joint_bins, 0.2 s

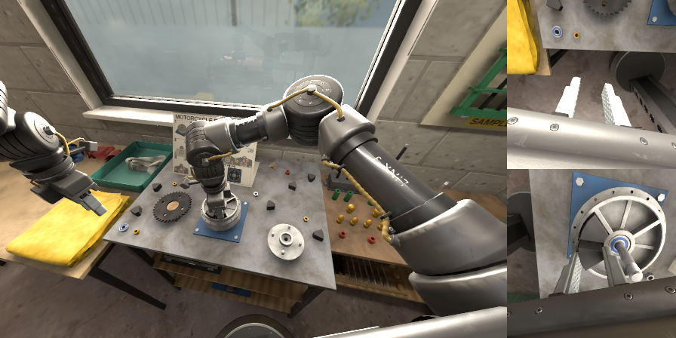R joints 104 -11 -110 85 -68 15 92, 476 64 117, 0 0 -100, 100 8 0, 32. L joints 135 50 -126 123 -76 23 127, 430 361 250, 0 0 -100, -49 -87 0, 33. Torso joints 763. Base. Head -7 43. Camera 133 -10 614, 73 -9 -68, -12 -99 0

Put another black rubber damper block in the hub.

126 128 126 127 129 126 127 51 128 128 128 128 128 128 128 76 128 128 128 128 128 128
